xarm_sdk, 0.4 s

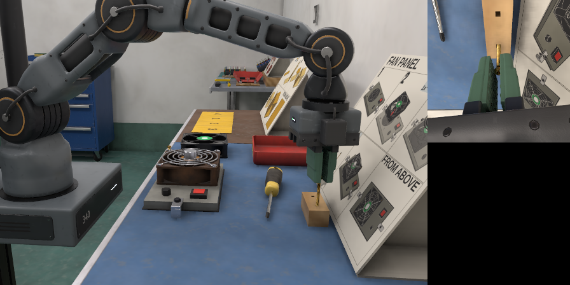R 623 -157 86, 0 0 -100, 98 19 0, 8. Base. Camera 503 -768 288, -8 97 -25, 100 9 1
arm.set_servo_cartesian([622.6, -156.9, 85.5, -179.9, -0.1, 100.7])
arm.set_gripper_position(71)
base.move(0.0, 0.0, 0.0)

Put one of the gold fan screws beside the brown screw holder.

arm.set_servo_cartesian([621.4, -157.6, 82.7, -179.9, -0.1, 100.7])
arm.set_gripper_position(48)
